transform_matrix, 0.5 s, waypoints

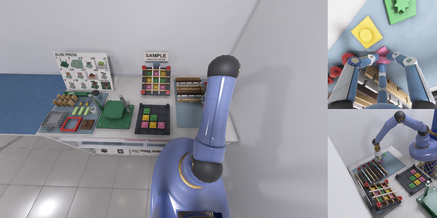R 516 -170 29, 0 -1 -100, -36 93 -1, 19, tips 0 -17 146, 16 9 146, -15 9 147. Base. Head 1 57. Camera 10 153 735, 54 1 -84, 2 -100 0
matrix: -0.931 -0.365 0.002 0.516 -0.365 0.931 -0.007 -0.170 0.001 -0.007 -1.000 0.029; gripper: 0.019; thumb: 0.000 -0.017 0.146; index: 0.016 0.009 0.146; middle: -0.015 0.009 0.147
base: 0.000 0.000 0.000
head: 0.024 0.994

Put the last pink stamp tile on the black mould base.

matrix: -0.931 -0.365 0.002 0.514 -0.365 0.931 -0.007 -0.159 0.001 -0.007 -1.000 0.063; gripper: 0.005; thumb: 0.000 -0.013 0.145; index: 0.010 0.006 0.144; middle: -0.009 0.005 0.144
